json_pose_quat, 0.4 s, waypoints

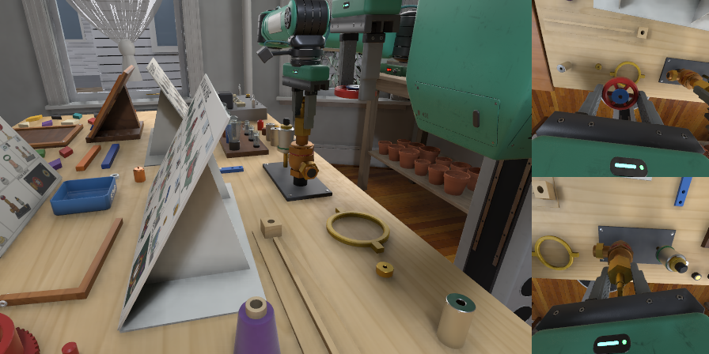R 381 -128 164, 0 0 -100, 29 -96 0, 35. L 382 118 271, -1 0 -100, 0 -100 0, 59. Base. Camera 607 578 344, -18 -90 -40, -98 20 0
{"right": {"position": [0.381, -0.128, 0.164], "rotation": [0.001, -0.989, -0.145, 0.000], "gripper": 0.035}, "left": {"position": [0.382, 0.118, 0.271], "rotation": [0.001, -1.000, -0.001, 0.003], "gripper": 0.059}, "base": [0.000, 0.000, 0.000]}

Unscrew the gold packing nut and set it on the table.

{"right": {"rotation": [0.000, -0.849, -0.529, 0.000], "gripper": 0.025}, "left": {"position": [0.382, 0.118, 0.272], "gripper": 0.049}}
